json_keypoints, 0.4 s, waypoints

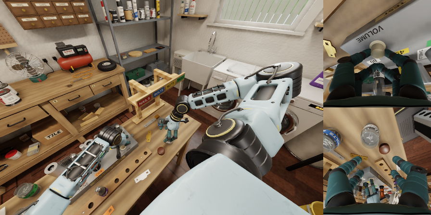R 320 -320 142, 16 28 -95, -86 51 0, 65, tips 18 -41 131, 19 41 131, -19 41 131, -19 -40 131. L 500 -127 72, 31 -18 -93, 50 87 0, 22, tips 18 20 129, 19 -18 130, -19 -4 128, -19 5 128. Base. Camera 111 -63 679, 49 -52 -70, -73 -69 0
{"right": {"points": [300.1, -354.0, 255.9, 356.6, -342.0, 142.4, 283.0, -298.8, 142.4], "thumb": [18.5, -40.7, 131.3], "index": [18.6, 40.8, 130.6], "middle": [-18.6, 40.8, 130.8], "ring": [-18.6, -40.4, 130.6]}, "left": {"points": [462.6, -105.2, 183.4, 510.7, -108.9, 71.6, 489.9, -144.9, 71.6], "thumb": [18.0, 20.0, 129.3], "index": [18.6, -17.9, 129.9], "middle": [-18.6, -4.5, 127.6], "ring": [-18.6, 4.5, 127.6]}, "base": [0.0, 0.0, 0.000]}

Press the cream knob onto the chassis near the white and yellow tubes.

{"right": {"points": [299.3, -335.8, 247.6, 356.0, -324.1, 134.1, 282.1, -280.7, 134.0], "thumb": [18.6, -41.1, 130.9], "index": [18.6, 41.5, 130.5], "middle": [-18.6, 41.3, 130.8], "ring": [-18.6, -41.1, 130.5]}, "left": {"points": [462.0, -105.1, 186.7, 505.9, -116.5, 75.0, 494.3, -136.6, 74.9], "thumb": [17.0, 19.9, 129.3], "index": [18.6, -17.9, 128.9], "middle": [-18.6, -3.5, 127.6], "ring": [-18.6, 5.5, 127.6]}}
